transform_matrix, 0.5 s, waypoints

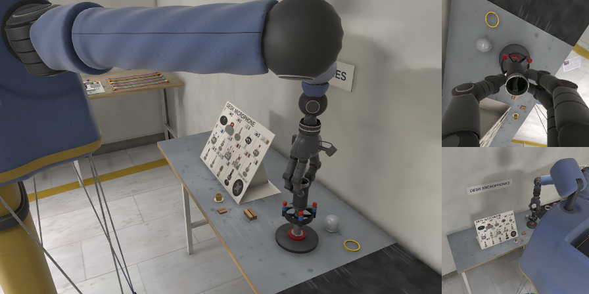R 642 -502 210, -4 0 -100, -98 -17 4, 35, tips 0 -29 176, 15 28 178, -15 28 178. Base. Camera -54 -1106 797, 49 74 -45, 82 -57 -3
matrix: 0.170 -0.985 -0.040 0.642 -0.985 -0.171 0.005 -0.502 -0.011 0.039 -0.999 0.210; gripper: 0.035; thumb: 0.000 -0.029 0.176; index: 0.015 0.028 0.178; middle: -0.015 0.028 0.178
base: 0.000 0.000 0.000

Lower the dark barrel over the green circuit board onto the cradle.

matrix: -0.723 -0.690 -0.015 0.641 -0.691 0.723 0.032 -0.504 -0.011 0.033 -0.999 0.209; gripper: 0.020; thumb: 0.000 -0.018 0.172; index: 0.015 0.018 0.175; middle: -0.015 0.019 0.176
